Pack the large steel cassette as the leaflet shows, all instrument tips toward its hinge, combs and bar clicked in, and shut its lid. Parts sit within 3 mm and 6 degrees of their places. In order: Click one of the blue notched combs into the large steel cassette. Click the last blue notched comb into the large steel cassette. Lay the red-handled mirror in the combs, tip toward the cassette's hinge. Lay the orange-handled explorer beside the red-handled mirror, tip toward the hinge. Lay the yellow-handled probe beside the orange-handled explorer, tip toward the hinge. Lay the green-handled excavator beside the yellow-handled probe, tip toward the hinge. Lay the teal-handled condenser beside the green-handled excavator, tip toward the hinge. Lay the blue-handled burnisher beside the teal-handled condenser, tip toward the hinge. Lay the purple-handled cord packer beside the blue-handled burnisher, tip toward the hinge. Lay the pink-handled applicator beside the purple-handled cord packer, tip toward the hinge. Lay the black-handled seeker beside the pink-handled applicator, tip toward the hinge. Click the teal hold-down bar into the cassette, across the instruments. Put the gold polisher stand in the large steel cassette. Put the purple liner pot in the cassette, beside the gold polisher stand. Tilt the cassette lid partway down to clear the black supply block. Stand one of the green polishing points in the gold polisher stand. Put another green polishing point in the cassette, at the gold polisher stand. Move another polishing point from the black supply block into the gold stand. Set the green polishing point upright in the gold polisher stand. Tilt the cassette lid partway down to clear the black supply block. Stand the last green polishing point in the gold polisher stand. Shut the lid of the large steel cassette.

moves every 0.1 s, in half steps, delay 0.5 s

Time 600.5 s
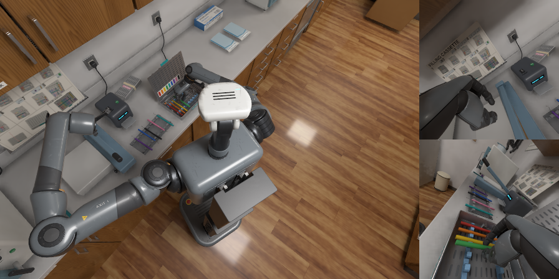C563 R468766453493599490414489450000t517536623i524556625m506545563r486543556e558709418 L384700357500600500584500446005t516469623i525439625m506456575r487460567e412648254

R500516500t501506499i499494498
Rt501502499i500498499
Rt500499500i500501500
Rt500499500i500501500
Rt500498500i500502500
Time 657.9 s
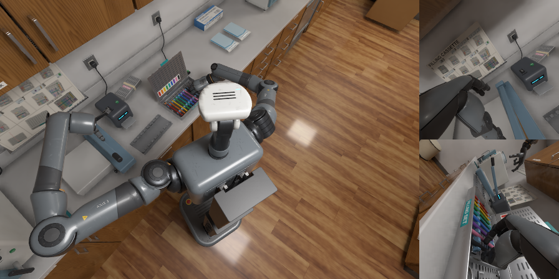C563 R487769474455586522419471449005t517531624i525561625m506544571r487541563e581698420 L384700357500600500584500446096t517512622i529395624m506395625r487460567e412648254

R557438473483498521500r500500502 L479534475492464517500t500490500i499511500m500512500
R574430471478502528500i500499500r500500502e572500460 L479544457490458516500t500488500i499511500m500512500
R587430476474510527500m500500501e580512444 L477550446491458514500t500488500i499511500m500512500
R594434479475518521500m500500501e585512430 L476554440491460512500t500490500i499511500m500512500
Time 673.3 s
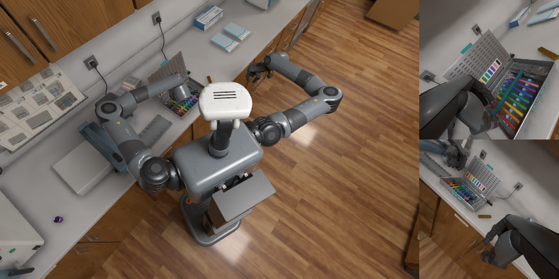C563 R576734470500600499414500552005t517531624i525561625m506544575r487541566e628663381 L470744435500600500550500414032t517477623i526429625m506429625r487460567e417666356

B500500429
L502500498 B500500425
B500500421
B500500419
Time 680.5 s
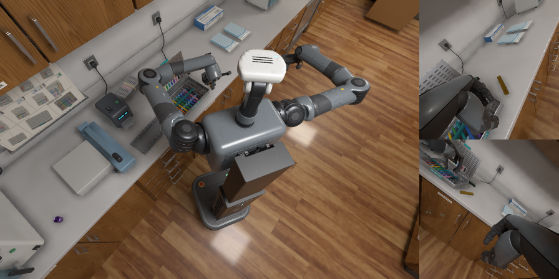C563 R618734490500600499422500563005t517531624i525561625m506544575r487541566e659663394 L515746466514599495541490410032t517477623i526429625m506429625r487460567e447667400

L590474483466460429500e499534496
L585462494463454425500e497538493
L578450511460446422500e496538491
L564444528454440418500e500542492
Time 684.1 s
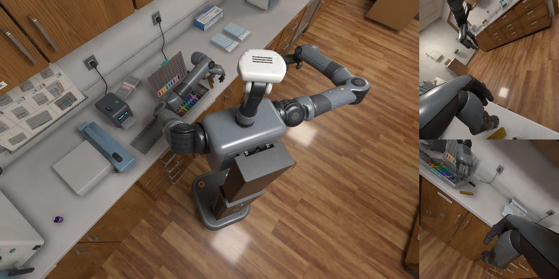C563 R618734490500600499422500562005t517531624i525561625m506544575r487541566e659663394 L523746477502599510404504472032t517477623i526429625m506429625r487460567e457712391

L484550537
L479574551
L481578551
L484570544502498500500
L490550527
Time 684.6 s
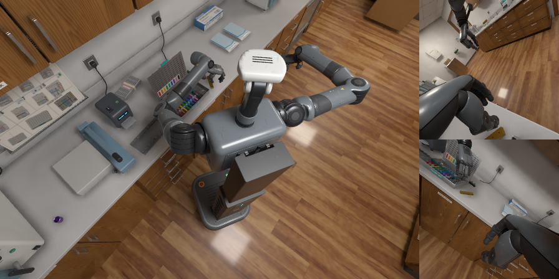C563 R618734490499600499422500562005t517531624i525561625m506544575r487541566e659663394 L522747477502600509404504472032t517477623i526429625m506429625r487460567e457712391

L494532511
L497514503
hold
hold
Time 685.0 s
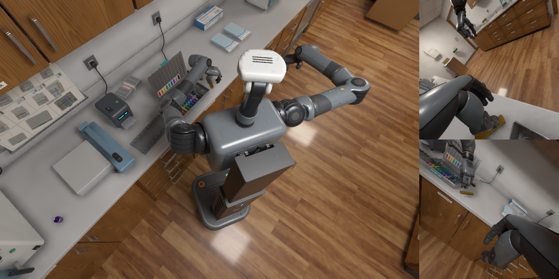C563 R618734490500600499422500563005t517531624i525561625m506544575r487541566e659663394 L518761487502600508404504473032t517477623i526429625m506429625r487460567e465710396

hold
hold
L500510502500498500500
L498520502500498498500
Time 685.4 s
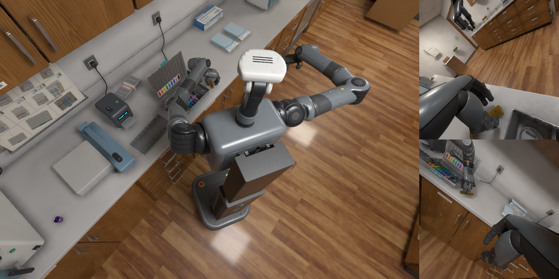C563 R618734490500600499422500563005t517531624i525561625m506544575r487541566e659663394 L517769491502600509404504472032t517477623i526429625m506429625r487460567e470708398

L498522502
L500520502
hold
hold
L500500498
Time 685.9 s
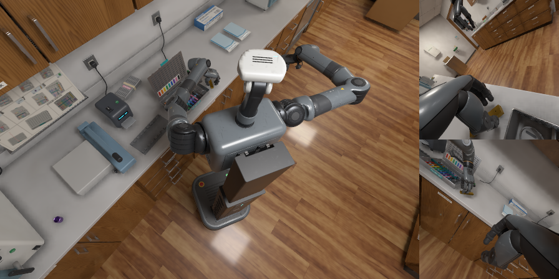C563 R618734490500600499422500562005t517531624i525561625m506544575r487541566e659663394 L517770491502600509404504472032t517477623i526429625m506429625r487460567e471709398

Lt500495500i499507499m500506499
L498500500
Lt500495500i499506500m500505500
Lt500496500i500505500m500504500
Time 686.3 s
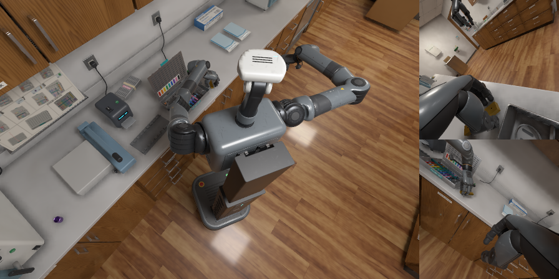C563 R618734490500600499422500562005t517531624i525561625m506544575r487541566e659663394 L517774491503600509404505471032t517477623i526429625m506429625r487460567e473709398

Lt500497500i500505500m500504500
Lt500497500i499506500m500505500
Lt500501500i500501500m500505500
Lt500495499i500503499m500501499
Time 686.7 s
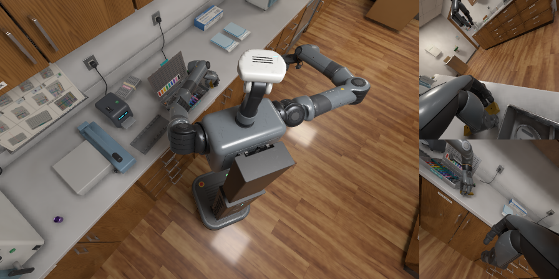C563 R618734490500600499422500562005t517531624i525561625m506544575r487541566e659663394 L517774491503600509404505471025t517474623i525434625m506433624r487460567e473709398

Lt502484495i499507497m500505497r500500497
Lt503474491i499511495m500508495
Lt503474490i499513495m500510495r500500497
Lt503475491m500511495r500500497
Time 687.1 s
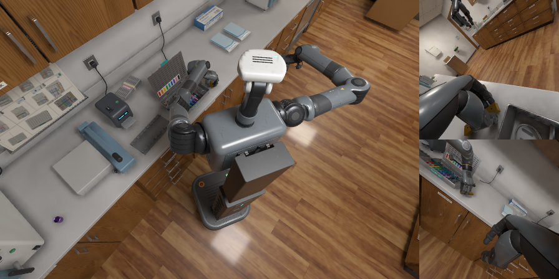C563 R618734490499600499422500563005t517531624i525561625m506544575r487541566e659663394 L517774491503600509404505471018t517472624i525438625m506437625r487460567e473709398

Lr500500497
Lr500500497
Lr500500497
L500492500
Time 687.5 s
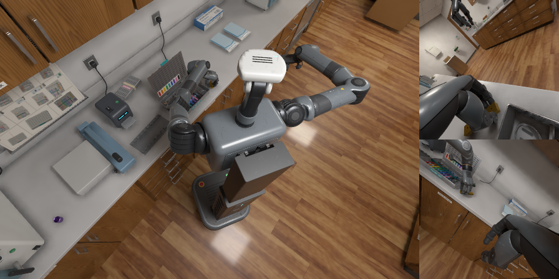C563 R618734490500600499422500562005t517531624i525561625m506544575r487541566e659663394 L516774491503600509404505471015t517470623i525439624m506438624r487459564e473709398

L498480500500498500500r500499497
L484466497496490499500
L464456494489476496500
L446452493484464490500r500499499
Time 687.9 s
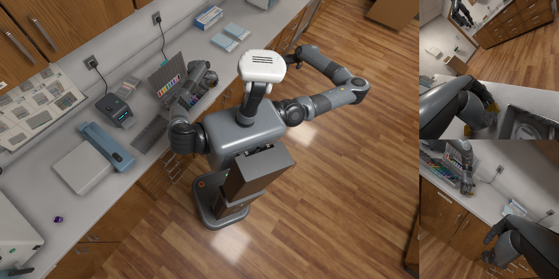C563 R618734490500600499422500562005t517531624i525561625m506544575r487541566e659663394 L517774491503600509404505471015t517469623i525439624m506438624r487459561e473709398

L437456490482456488500
L433462490480452488500
L433468490481454486500
L437482488483458486500
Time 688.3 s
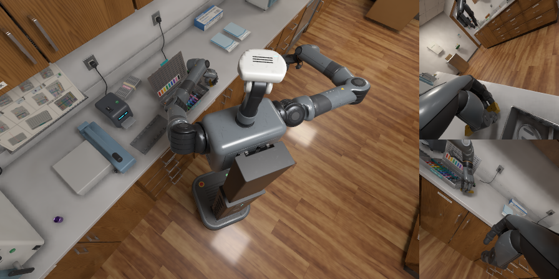C563 R618734490499600499422500563005t517531624i525561625m506544575r487541566e659663394 L514769491503600507406505466015t517469623i525439624m506438624r487459558e470709397

L445502490485464486500
L460518494490476490500
L480524496495488495500
L494518499
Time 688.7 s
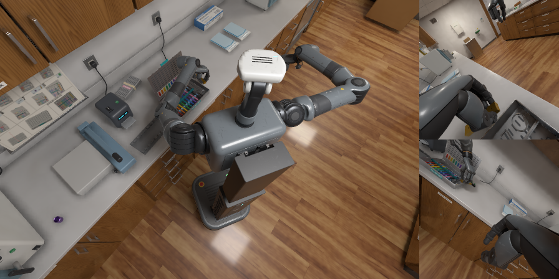C563 R618734490499600499422500562005t517531624i525561625m506544575r487541566e659663394 L501760488511599495423506436015t517469623i525439624m506438624r486458557e458712391

L500510500
hold
hold
hold
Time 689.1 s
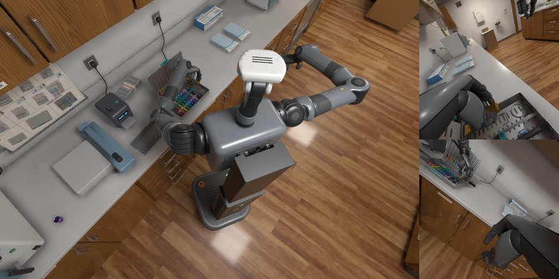C563 R618734490500600499422500562005t517531624i525561625m506544575r487541566e659663394 L491760486522597490440505420015t517469623i525439624m506438624r486458557e453715386

hold
Rt504502500i500505501m500500501
Rt528514497i502527501m500499515r500499507
Rt546531485i506556491m500529545r500508533
Rt545547469i507564480m500581543r497550552
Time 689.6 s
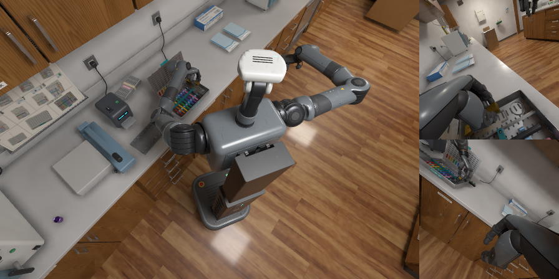C563 R618734490499600499422500563005t517531624i525561625m506544575r487541566e659663394 L490763486522597489441505419015t517469623i525439624m506438624r486458557e453715385

Rt521554458i505550475m500601513r492593531
Rt497544464m500577486r491594497
Rt489525479i501510491
Rt491508495i500502498m500507495
Rt495498505i499494506m500481511r501495504
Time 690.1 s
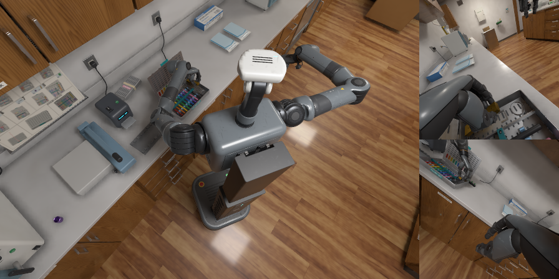C563 R618734490499600499422500563007t544543621i527588626m506545595r487539577e659663394 L491763486522597490441505420015t517469623i525439624m506438624r486458557e453715385

Rt493489513i498487511m500426514r505447521
Rt485483516i497476517m500398477r509404498
Rt479482512m500420444r507409457
Rt483488507i499487507r503449443
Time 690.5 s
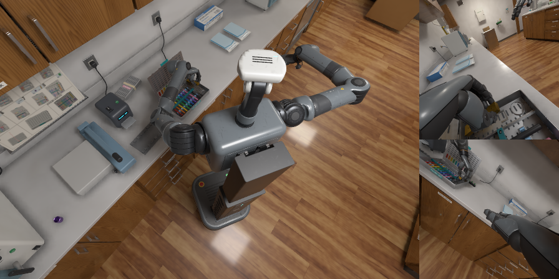C563 R618734490500600499422500562026t564599577i533638602m506646608r479639603e659663394 L490763486522597490441505420015t517469623i525439624m506438624r486458557e453715385

Rt490495501i499493503r500488462
Rt496496502m500501493
Rt498497502m500500497r500500494
hold
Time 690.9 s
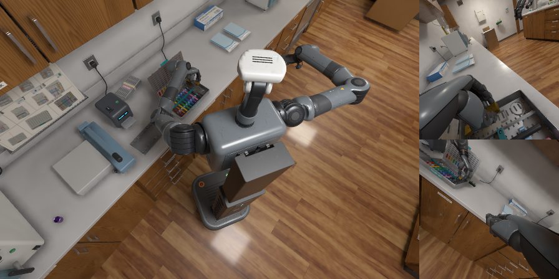C563 R618734490500600499422500563000t554591588i531625613m506575620r484588620e659663394 L490763486522597490441505420015t517469623i525439624m506438624r486458557e453715385

R500502498t499499500m500500499
R501504494498500500500e503512497
R502508492496502499500e505526495
R500512490494502501500t500500499e505532495
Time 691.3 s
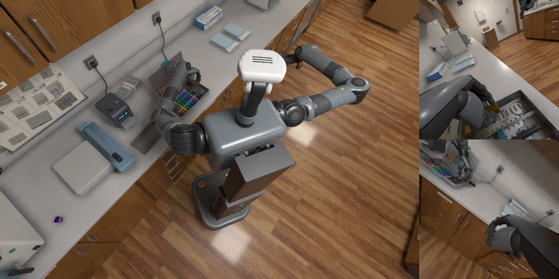C563 R618734490500600499422500563000t537580594i530611621m506540566r487537563e659663394 L490763486522597490441505420015t517469623i525439624m506438624r486458557e453715385

R494516489494500501500e505542497
R486522487492500500500e503550497 Le494494501
R476526489490500500500e500558502 Le494494501
R463528490490498500500e494568509
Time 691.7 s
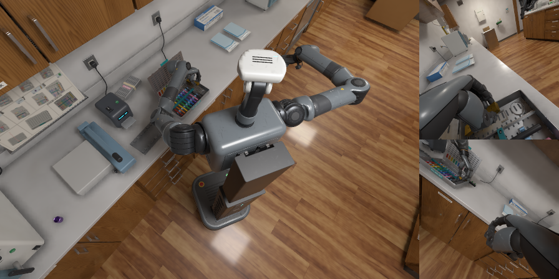C563 R618734490500600499422501562000t535577595i530610621m506540564r487537560e659664394 L490763486522597490441505420015t517469623i525439624m506438624r486458557e453715385

R447530491490496500500e489572514
R430530493490494498500e481574522
R413524497490492498500e470580534
R396516500493490496500e457582546
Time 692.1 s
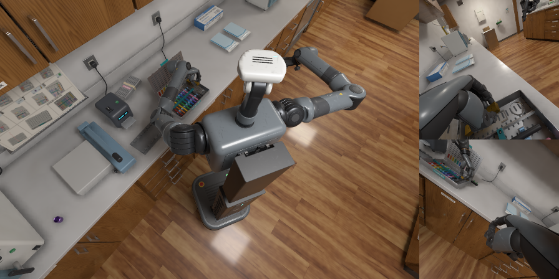C563 R617738487499600493423504563000t535577594i530610621m506540564r487537560e660673393 L491763486522597490441505420015t517469623i525439624m506438624r486458557e452715385

R381508501495488495500e448578550
R371498501497488493500e439570556
R357496498499492494500e427564562
R344492491500496492500e417560564
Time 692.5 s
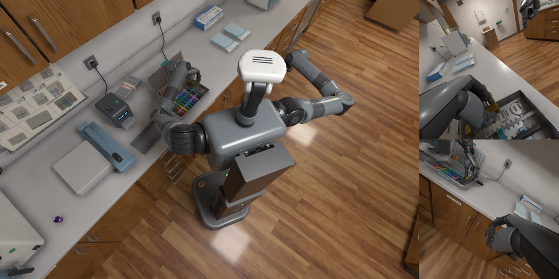C563 R607745485500599485421509561000t535577594i530610621m506540564r487537560e658688396 L491762486522597490441505420015t517469623i525439624m506438624r486458557e452715385

R339482486504498493500e407550562
R341470480508500493500e406538557
R350460474511500494500e407526553
R366456469513500495500e412516547
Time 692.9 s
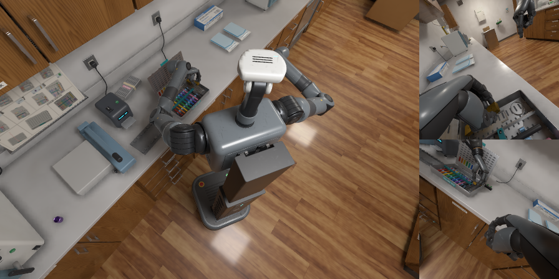C563 R582747485506598481417515553000t535577594i530610621m506540564r487537560e647705407 L491763486522597490441505420015t517469623i525439624m506438624r486458557e452715385

R380460466513502499500e419510534
R397470464510508502500e432510522
R421484467507510504500
R446492476503508505500
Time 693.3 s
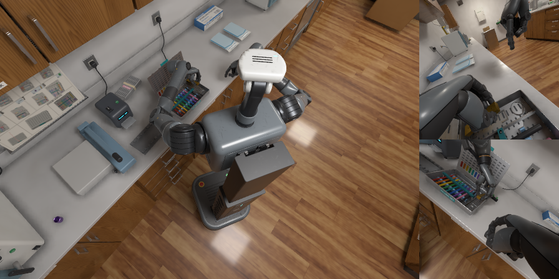C563 R548743483512598482417519552000t535577594i530610621m506540564r487537560e627715421 L490763486522597490441505419015t517469623i525439624m506438624r486458557e452715385

R470496485501506504500
hold
hold
R502500500
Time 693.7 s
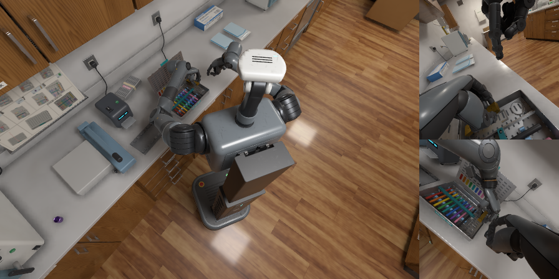C563 R522735476514599490419517556000t535577594i530610621m506540564r487537560e609718430 L490762486522597490441505420015t517469623i525439624m506438624r486458557e452715385

hold
R500502500
R500516500
R500534498
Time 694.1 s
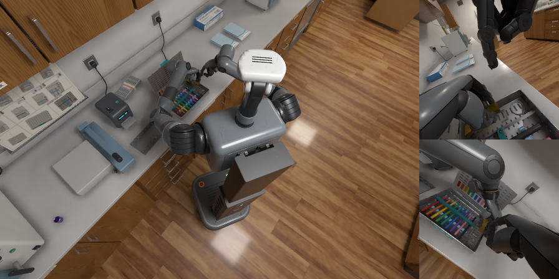C563 R514734473511599491422514560000t535577594i530610621m506540564r487537560e604719431 L490763486522597490441505420015t517469623i525439624m506438624r486458557e452715385

R498560498
R498582498
R500592498
R502586500
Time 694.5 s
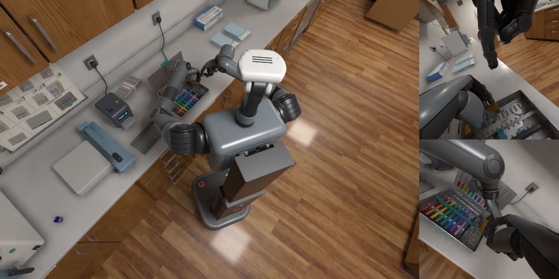C563 R514735473511599491422514560000t535577594i530610621m506540564r487537560e604719430 L490763486522597490441505420015t517469623i525439624m506438624r486458557e452715385

R502564500
R500538500
R500518498
R500506500
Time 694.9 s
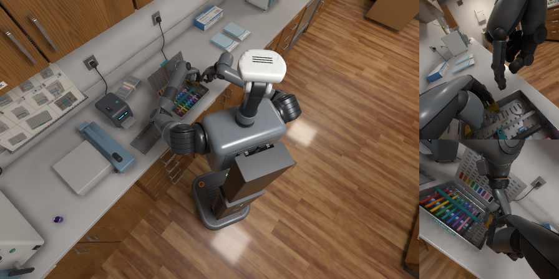C563 R514749473511599491422514560000t535577594i530610621m506540564r487537560e605722427 L490763486522597490441505420015t517469623i525439624m506438624r486458557e452715385

hold
hold
hold
hold
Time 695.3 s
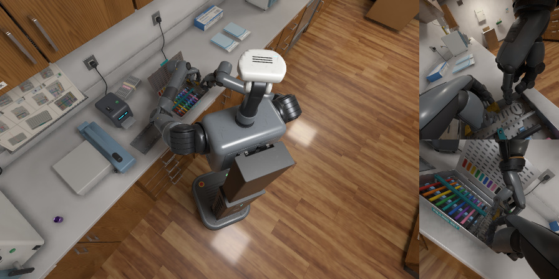C563 R514762473511599491422514560000t535577594i530610621m506540564r487537560e607726423 L490763486522597490441505420015t517469623i525439624m506438624r486458557e452715385

R498500502 L500504498502498502500
R493502505 L500510498505498503500
R492502507 L500516498503498503500
R492502507 L500514500
R492504507 L500508500
R492504507 L500502500500498500500
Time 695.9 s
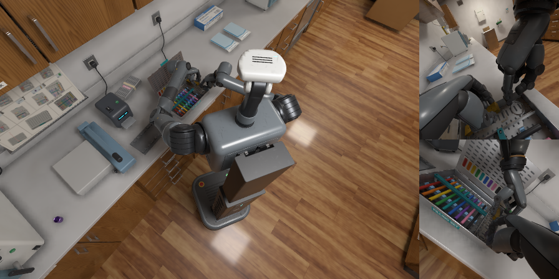C563 R514762473511599491422514560000t535577594i530610621m506540564r487537560e607726422 L490763486522597490441505419015t517469623i525439624m506438624r486458557e452715385

R492502507 L500500500500500500500
R492502507 L500500500502504500500
R493502505
R495500505500502500500 L500498500500500500500
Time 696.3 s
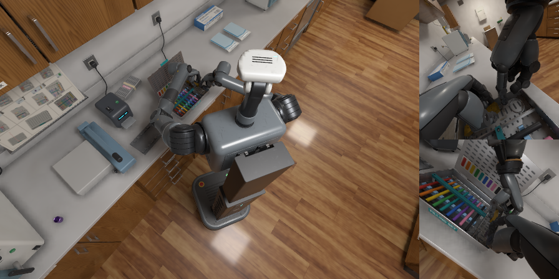C563 R512762474511599491422514560000t535577594i530610621m506540564r487537560e605726423 L491766486520598492442505419015t517469623i525439624m506438624r486458557e452716384

R495500505
R495500503 L500498500500498500500t503482494i499511497m500508497
Lt501494498i500504499m500503499
Ri500502499 Lt500501500i500499500m500499500
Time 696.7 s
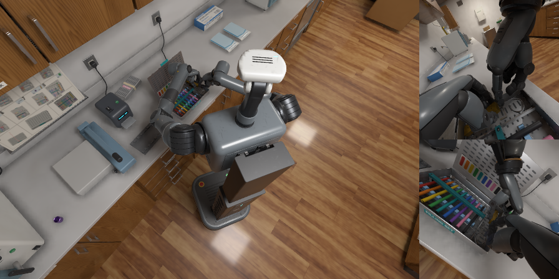C563 R511763476511599491422514560000t535577594i530610621m506540564r487537560e603726424 L491766486520598492441506419015t517469623i525439624m506438624r486458557e452716384

Lt500501500i500499500m500499500
Ri500503499 Lt500501500i500498500m500498500
Ri500503499 Lt500501500i500498500m500498500
Lt500502500i500497500m500497500
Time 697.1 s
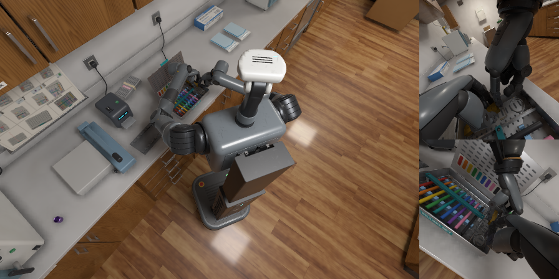C563 R510763477511599491422514561000t535577594i529608621m506540564r487537560e602726425 L490766486520598492442505419015t517470623i525439625m506438624r486458557e452716384

Lm500498500
hold
Ri500503498 Li500498500m500499500r500501504
Lr500501505
R500504500 Lr500501505
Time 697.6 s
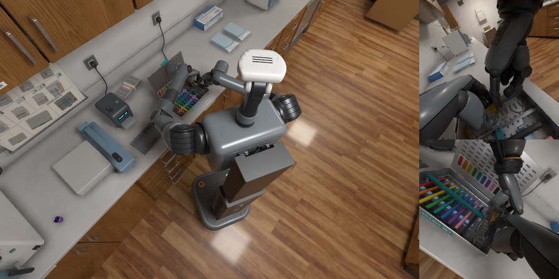C563 R510763477511599491422514561000t535577594i529609621m506540564r487537560e602726425 L491766486520598492442505419020t516472623i525437625m506436624r486458557e452716384

R502510498i500502499 L500496500m500499500r500501505
R505516497i500501500 L500494500r500501505
R505520497 L498492500
R503522497i500501500 L498492500
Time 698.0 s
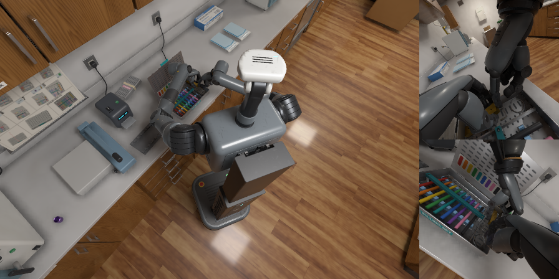C563 R510763477511599491422514561000t535577594i529609621m506540564r487537560e602726425 L491766486520598492442505419024t516474623i525434625m506434624r487458559e452716384

R503520497i500502500 L500492500
R502518498 L500494500
R502516498i500503499 L500496500
R503508497
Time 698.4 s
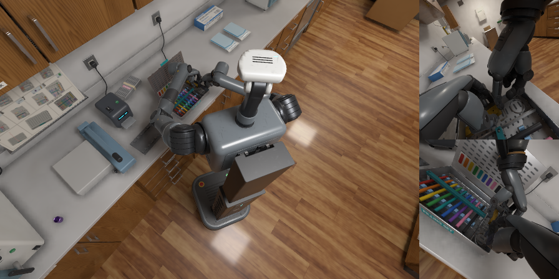C563 R510766476511599491422514561000t535577594i529610620m506540564r487537560e602726424 L491765486520598492442505419025t516474623i525433625m506433624r487460565e452716384

R508500493
hold
Ri500499500
hold
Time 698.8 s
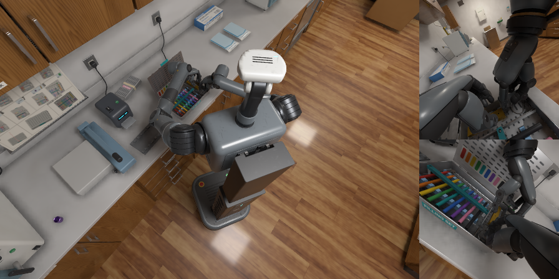C563 R511770476511599491422514561000t535577594i529610621m506540564r487537560e603727422 L490763486520598492442505419025t516474623i525433625m506433624r487460566e452716384

R500500500i500498501
hold
hold
R505486495
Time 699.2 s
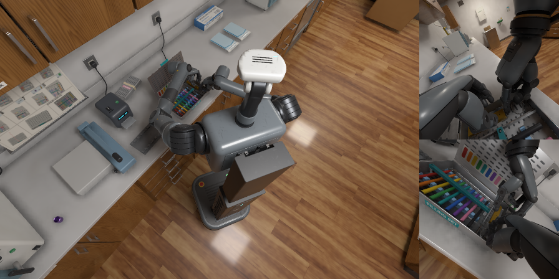C563 R512770475511599491422514561000t535577594i530612620m506540564r487537560e604728421 L490763486520598492442505419025t516474623i525433625m506433624r487460566e452716384

R512470490 L500496500
R519456488 L500486500
R529450488500502502500 L501474496
R554448495500508502500 L499456484502494502500
R582448501502514502500 L499442467503486505500
R601450505503518503500 L500434451505480507500
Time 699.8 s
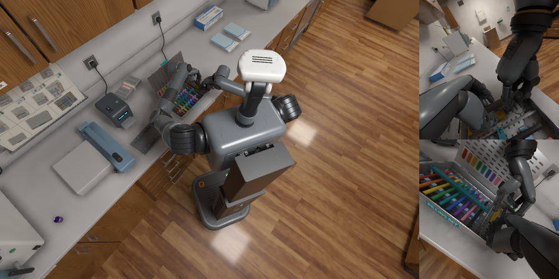C563 R513768474511599491422514561000t535577594i530610621m506540564r487537560e604728421 L490763486520598492442505419025t516474623i525433625m506433624r487460566e452716384

R613452508502522502500 L502432441506476511500
R616454511502524502500 L504444444506476511500
R618458513503524503500 L504458454504480509500
R618462513503524503500 L502474470502488509500
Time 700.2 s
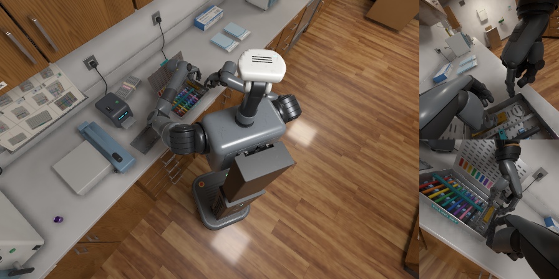C563 R522758473509599491424512564000t535577594i529610621m506540564r487537560e612726420 L490756484519598494444505417025t516474623i525433625m506433624r487460566e449716382

R618462513503526503500 L500486482501494506500
R618464511506526501500
R614466510506526501500
R605470508506524501500 L500500500
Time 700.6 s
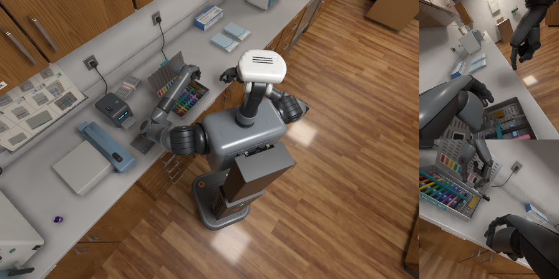C563 R546747474505600493436509576000t535577594i529610621m506540564r487537560e629722412 L490743473512599501459506409025t516474623i525433625m506433624r487460566e442719371

R587476506503520503500
R560484505502516500500 L500500500
R538490504502510500500
R518496502
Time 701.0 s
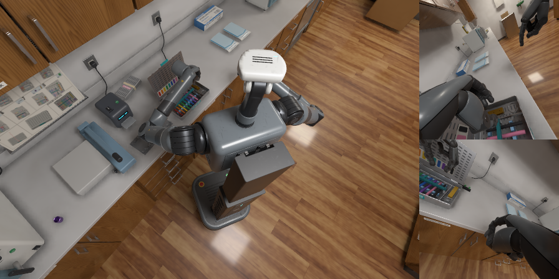C563 R571739477501600497451504587000t535577594i529610621m506540564r487537560e642717398 L490740469509600503463506407025t516474623i525433625m506433624r487460566e440720368

R504500501500502498500
hold
hold
hold
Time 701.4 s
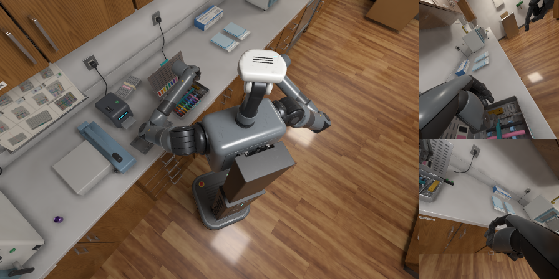C563 R587734478499600500463500593000t535577594i529610621m506540564r487537560e648716388 L490740469509600502463506407025t516474623i525433625m506433624r487460566e440720368

Lt500504501i500494501m500504498
Lt500516502i502482502m500516487
Lt501526502i503470501m500523469
Lt501533498i503470498m500518458
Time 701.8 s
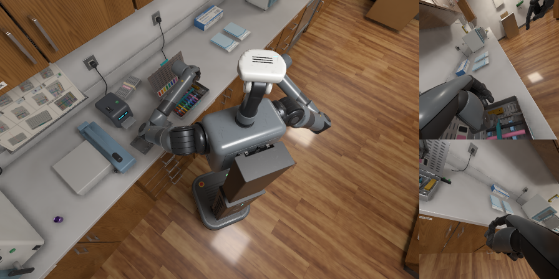C563 R589734478500600500464500593000t535577594i529610621m506540564r487537560e648716386 L490740469509600502463506407025t516474623i525433625m506433624r487460566e440720368

Lt501525496i502480496m500507466
Lm500500483
Lm500500494
hold
hold
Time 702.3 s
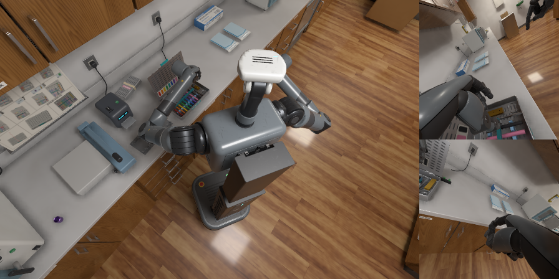C563 R589734478500600500464500593000t535577594i529610621m506540564r487537560e648716387 L490740469509600502463506407040t516488626i527415627m506449610r487460566e440720368

Lm500500499
hold
hold
hold
